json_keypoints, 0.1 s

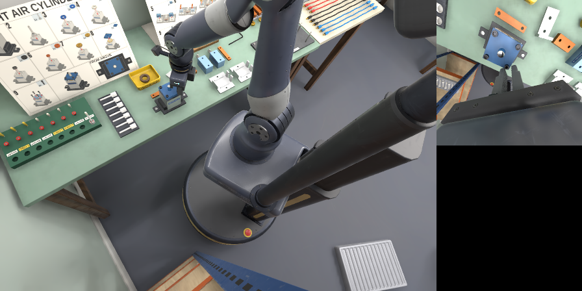R 374 -20 897, 0 0 -100, 38 -93 0, 13. Base. Camera 75 399 1608, 10 -40 -91, -85 -51 13
{"arm": {"points": [373.3, -19.9, 1017.0, 367.5, -4.2, 897.1, 379.9, -34.9, 897.0]}, "base": [0.0, 0.0, 0.000]}

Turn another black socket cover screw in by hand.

{"arm": {"points": [391.9, -15.3, 1018.0, 386.7, -0.5, 898.0, 398.5, -29.9, 898.0]}, "base": [-0.1, 0.2, 0.000]}
